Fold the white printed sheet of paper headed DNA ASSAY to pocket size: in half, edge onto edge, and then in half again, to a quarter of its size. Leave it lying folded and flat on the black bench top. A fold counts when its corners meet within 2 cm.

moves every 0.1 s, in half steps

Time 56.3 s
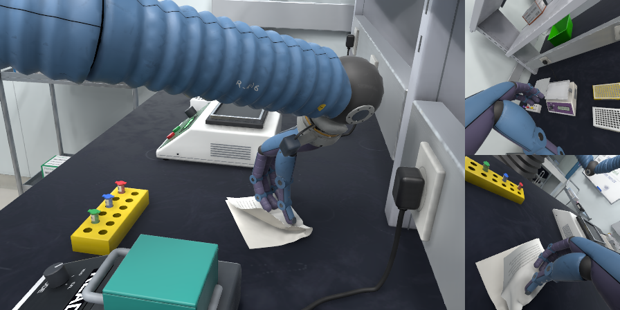C524 R521590401502600497441504580032t515517644i523564642m506565642r489565637e429503337 L468500562500600500418500443116t515527639i523389642m506389642r490388637e356519590

Rt500501500i500503500m500502500r500502500
R499500499t500496500i500507500m500505500r500505500
R499500496t500491499i500512500m500510500r500508500
R500500494t500485499i500515500m500511500r500510500
R500500494t500481498i500517500m500512500r500510500
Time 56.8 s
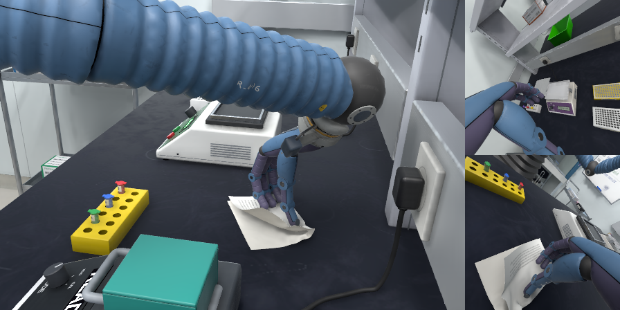C524 R521590400502600497441504580046t515512644i523574641m506573642r489574638e429503338 L468500562500600500418500443116t515527639i523389642m506389642r490388637e356519590

R500500494t501478497i500519500m500514500r500511500
R500500494t501479495i500520499m500516500r500511500
R500500494500500500500t500480494i500520499m500517500r500510500
R500500494t500482494i500516499m499514500
R500498494500500500500t500485494i500511500m499511500
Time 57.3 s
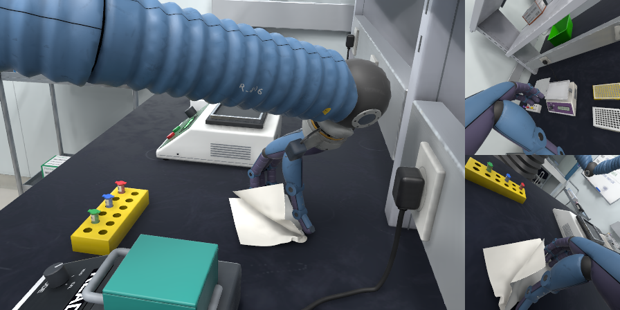C524 R522590399502600498441503580099t515484639i522600640m506595640r489590638e429504338 L468500562500600500418500443116t515527639i523389642m506389642r490388637e356519590

R502498496t500504501i500497501m500500501r500498500
R502498496t500524507i500481502m500490501r500495500
R502498496500500500500t499507502i501496501m501499501r501500500
R500500494t500501498i500498501m500500501r500502500
R499502496t500499498i500498500m500499500
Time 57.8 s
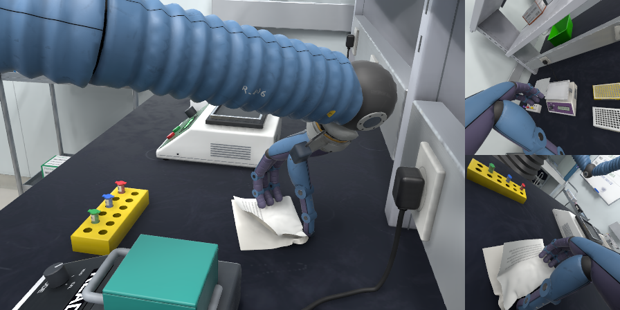C524 R523590398501600499441501580087t515491644i523593642m506593642r489589638e430504338 L468500562500600500418500443116t515527639i523389642m506389642r490388637e356519590

R500500494t501515502i499487500m500492500r500497500
R502500496t501532503i499479499m500487499r500496500
R502500496500500500500t501537504i499476498m500487499r500496500
R500500494t501523501i499486498r500495500
R499502496t501515500i500493499m500491500r500493500
